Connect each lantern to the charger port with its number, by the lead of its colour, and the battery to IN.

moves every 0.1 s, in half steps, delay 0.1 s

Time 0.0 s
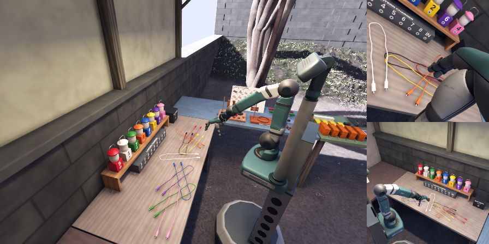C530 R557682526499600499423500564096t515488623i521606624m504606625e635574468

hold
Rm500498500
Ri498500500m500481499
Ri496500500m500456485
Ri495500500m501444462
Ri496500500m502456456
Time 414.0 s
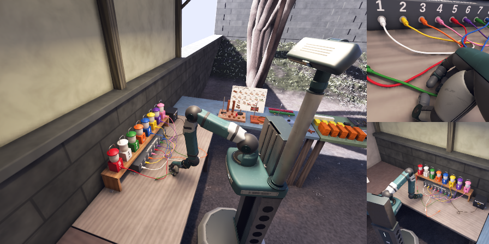C530 R478748483454585474450500587005t519532606i518561607m507544574e514617475

Rt499497500i501496500
hold
Ri500497501
Ri500497501
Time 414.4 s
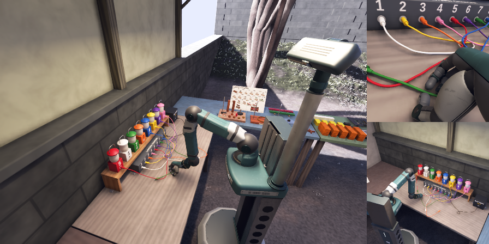C530 R478748483454585474450500587003t519531605i519556607m507544574e514617475

Ri500497501
Ri500497501
Ri500497501
Rt499500501i500500501
Rt499503500i500498499m500500498
Rt500506499i501496498m500500497
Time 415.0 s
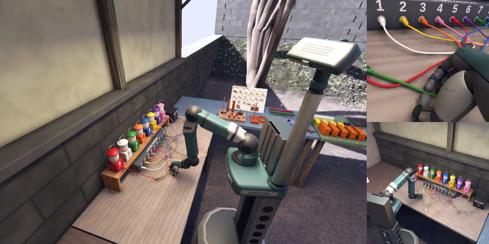C530 R478748483454585474450500587001t519532605i519553607m507544574e514617475

Rt500506498i501495497
Rt499506499i501495499m500500497
Rt499505499m500500497
Ri501495499m500500497
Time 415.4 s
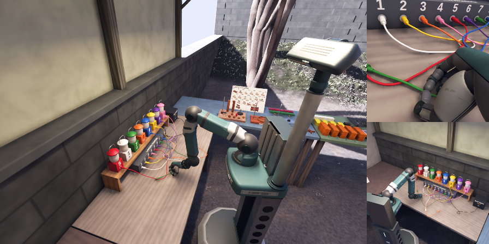C530 R478748482454585474450500587000t519536605i520550606m507544570e514618475

R502504501t499506498i500494498m500500497
R502502501m500500497
R502494501t499507498i500494497m500500497
R502486501m500500497
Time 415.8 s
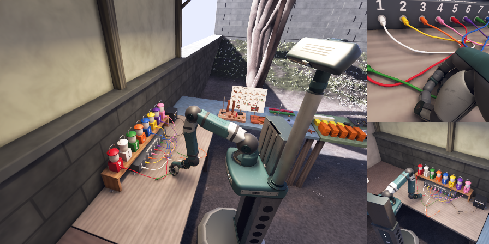C530 R479748482455585474450500587000t519536606i519549607m507544566e514617475

R502468501m500500497
R503448502500502500500t499504499i501496498m500501498
R506434505
R508428506500502500500m500501501
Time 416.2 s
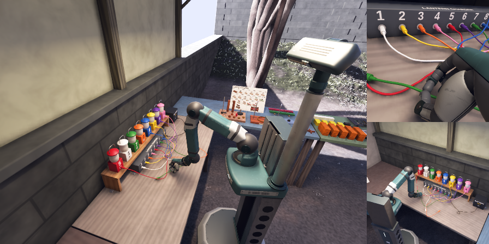C530 R479738483454585474451500587000t519536607i520550608m507545563e518607474

R521432508500504500500
R539444514500508500500
R556466521500512500500
R566490525500514500500
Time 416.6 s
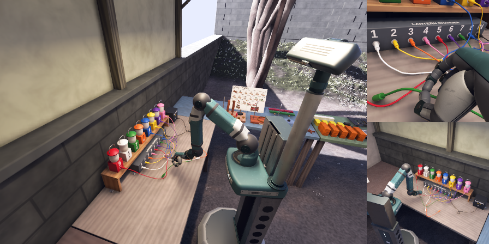C530 R487726486453585476456500590000t519536607i520550608m507545564e526595475

R567514527500516500500
R563532526500516500500
R557546524500514500500
R550556524500514500500m500499501
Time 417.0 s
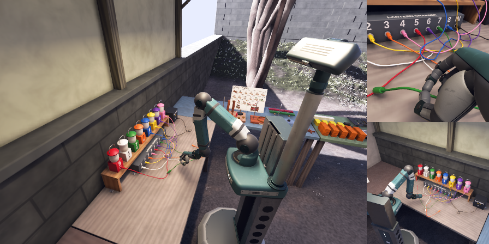C530 R500732491450585482466500594000t519536607i520550608m507545564e527602484

R547558524500514500500
R548558525500514500500
R545550523500514500500
R536538519500510500500
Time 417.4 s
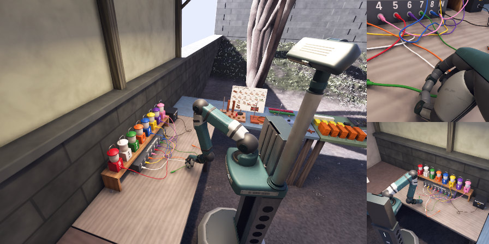C530 R510744496449585487476500597000t519536607i520550608m507544565e526617494

R525524513501508498500
R514514508
R506506505500502500500
R503502502
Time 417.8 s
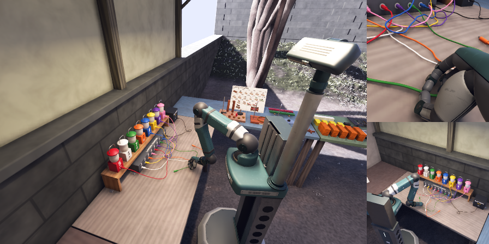C530 R513747498448585489479500598000t519536607i520550608m507544565e527621497

hold
R500500500
hold
Rt499503498i500498498
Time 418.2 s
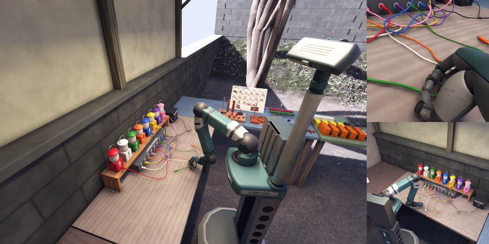C530 R513747498448585489479500598000t519536607i520550608m507544565e527622497

Rt498497500i498507500m499500504
Rt498490501i498517500m499500506
Rt498487501i497519500m500500506
Rm500500503
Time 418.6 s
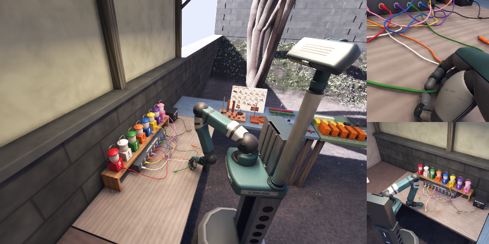C530 R513747498448585489479500598010t517528607i518564608m506544571e527622497

Rm500500504
Rt500499499
Rt500500499
hold
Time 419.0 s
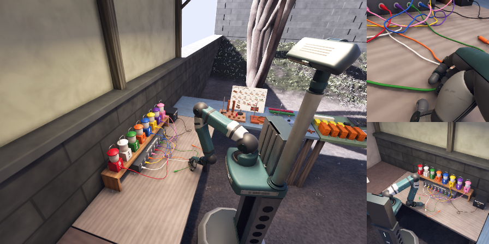C530 R513747498448585489479500598018t517524607i517570608m506544574e527622497

hold
hold
hold
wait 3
R500496500
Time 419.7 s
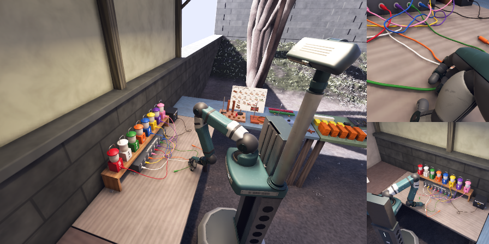C530 R513747498448585489479500598018t517524606i517570608m506544574e527622497

R500490500
R500484500
R490476497500496500500
R471470489501490498500
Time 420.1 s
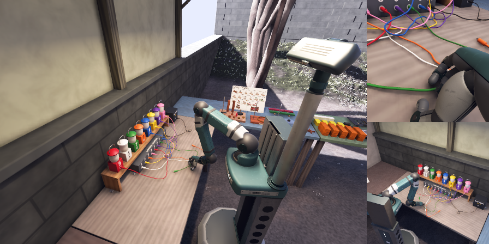C530 R512744498448585489478500598018t517524606i517570608m506544574e528618496

R451470482502484497500
R434474475501478496500
R433478473501480496500
R449484478500484497500
